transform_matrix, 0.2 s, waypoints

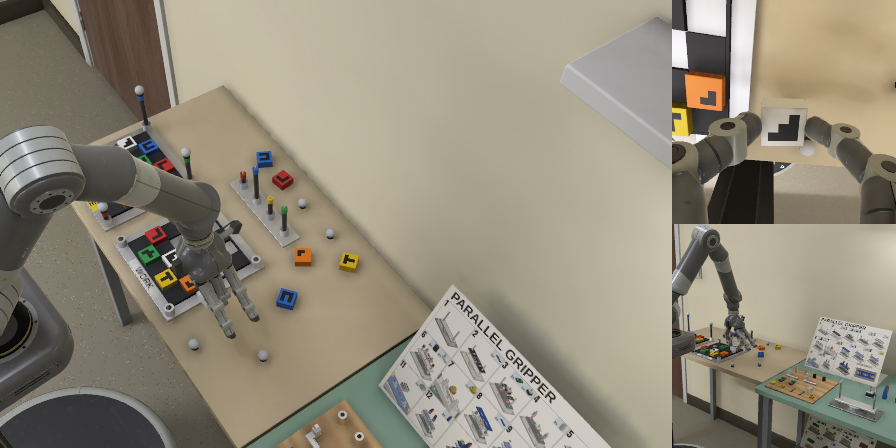R 445 -99 97, 0 -6 -100, 1 -100 6, 35, tips 0 -31 176, 30 117 164, 0 28 178, -30 116 164. Base. Camera 18 -880 1476, 43 43 -79, 75 -66 5
matrix: 1.000 0.011 -0.004 0.445 0.011 -0.998 -0.056 -0.099 -0.004 0.056 -0.998 0.097; gripper: 0.035; thumb: 0.000 -0.031 0.176; index: 0.030 0.117 0.164; middle: 0.000 0.028 0.178; ring: -0.030 0.116 0.164
base: 0.000 0.000 0.000

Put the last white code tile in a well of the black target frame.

matrix: 0.939 0.344 0.018 0.465 0.344 -0.938 -0.042 -0.053 0.002 0.045 -0.999 0.098; gripper: 0.021; thumb: 0.000 -0.029 0.175; index: 0.030 0.120 0.161; middle: 0.000 0.023 0.177
